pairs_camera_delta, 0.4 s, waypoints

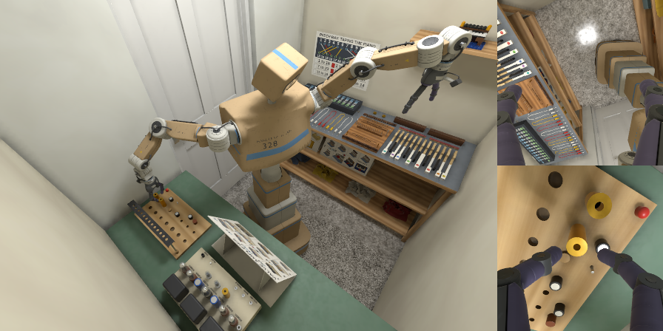R -520 178 1392, 7 66 74, 29 -73 62, 39, tips 0 -28 146, 0 27 146. L 663 -240 929, 8 66 74, -88 39 -26, 126, tips 0 75 146, 0 -74 147. Base. Camera 1227, -7 -66 -74

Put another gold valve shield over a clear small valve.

R: position x=+1 y=+1 z=-1 grip=+1 thumb thumb_x=+0 thumb_y=+1 thumb_z=+0 index index_x=+0 index_y=-1 index_z=+0 | L: position x=+0 y=+0 z=+0 rotation rx=+0.0 ry=-0.1 rz=+0.1 | base forward=+0 left=+0 turn_left=+0.0
